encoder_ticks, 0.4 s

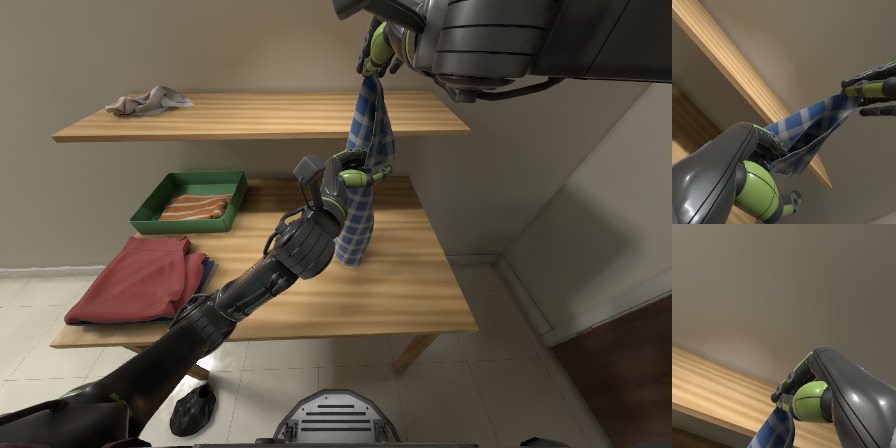R joints 133 37 -99 117 -132 66 -79, 519 -48 524, 66 29 -69, 74 -6 67, 0, tips 12 46 124, 21 47 125, 3 56 126, -12 47 122, -28 49 109. L joints 41 8 -50 128 -13 -73 131, 475 -76 384, 50 -87 0, -87 -50 1, 38, tips 15 -20 124, 21 -73 125, 4 -73 125, -12 -74 122, -27 -76 109. Torso joints 394. Base. Head 0 46. Camera 103 -1 604, 70 0 -72, 0 -100 0
3565,2468,918,3382,543,2804,1149,0,12,46,124,21,47,125,3,56,126,-12,47,122,-28,49,109,2520,2141,1479,3505,1895,1222,3534,38,15,-20,124,21,-73,125,4,-73,125,-12,-74,122,-27,-76,109,394,0,0,2048,2047,2570

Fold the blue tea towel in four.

3565,2468,918,3382,543,2804,1149,0,19,74,110,19,31,117,4,46,121,-12,48,122,-28,48,109,2517,2143,1480,3501,1895,1230,3536,27,15,-25,124,21,-67,125,4,-68,125,-13,-67,122,-27,-72,109,394,0,0,2048,2047,2570
